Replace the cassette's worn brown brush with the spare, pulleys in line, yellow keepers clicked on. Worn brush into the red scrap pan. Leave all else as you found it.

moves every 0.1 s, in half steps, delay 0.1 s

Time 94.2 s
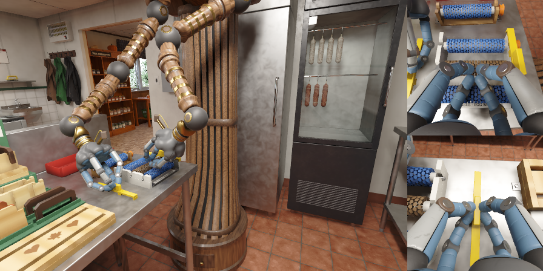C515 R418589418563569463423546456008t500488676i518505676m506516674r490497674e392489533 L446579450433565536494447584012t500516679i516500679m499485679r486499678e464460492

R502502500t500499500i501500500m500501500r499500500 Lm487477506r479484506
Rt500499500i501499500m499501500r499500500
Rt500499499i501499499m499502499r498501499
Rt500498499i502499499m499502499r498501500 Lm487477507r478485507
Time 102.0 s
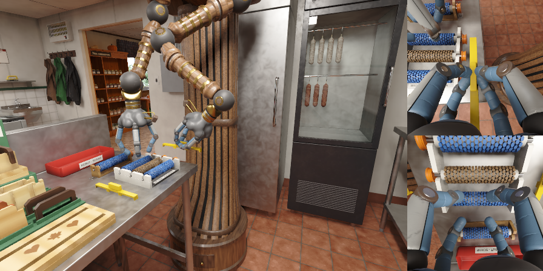C515 R428572463500600500404500472065t500458679i542500679m500542679r458500679e400508563 L473569475436568535492448585009t500512676i515494676m505484673r490503675e456458505

R533506485 Lt504463467r543482458
R552514474 Lt504463467
R558528471 Lt504463467
R540546479e511490465 Lt505463466m482541462r543481458
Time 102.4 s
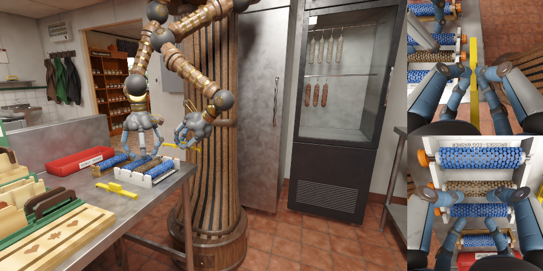C515 R436575458500600500404500472065t500458679i542500679m500542679r458500679e401507558 L473569475436568535492448585009t500512676i515494676m505484673r490503675e456458505

R519556490e507496483 Lt505463466
R506546500e505500494 Lt505463466
R502530504 Lt505463467
Lt505463467
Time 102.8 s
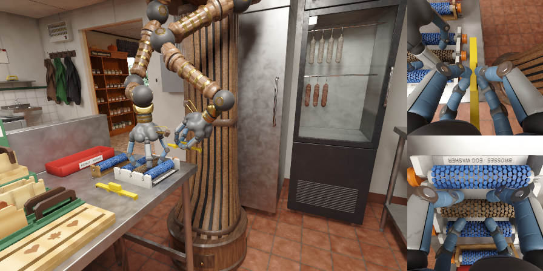C515 R440586456500600501404500472064t500458679i542500679m501542679r459500679e404506553 L473569475436568535492448585009t500512676i515494676m505484673r490503675e456458505

Lt505463467m481541462
R500504502t500505500i496499500m499495500r505500500 Lt505463466
Lt505463466
R500504502t500505500i496499500m499500500r500501500 Lt505463466
